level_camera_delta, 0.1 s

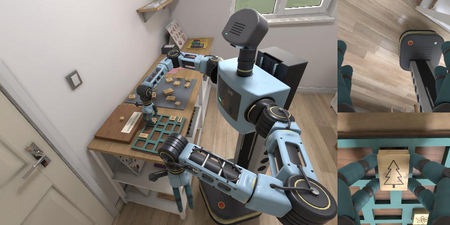R -203 732 826, 0 100 0, 34 0 94, 33, tips 18 -25 131, 19 24 131, -19 24 131, -19 -25 131. L -33 596 296, 0 100 0, -22 0 98, 112, tips 19 66 131, 19 -66 131, -19 -66 131, -19 66 131. Base. Camera 777, -8 64 77, 99 12 0

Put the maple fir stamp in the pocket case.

R500511500500500500485t500509498i500486496m500487496r500514496 L500500500 B500500500
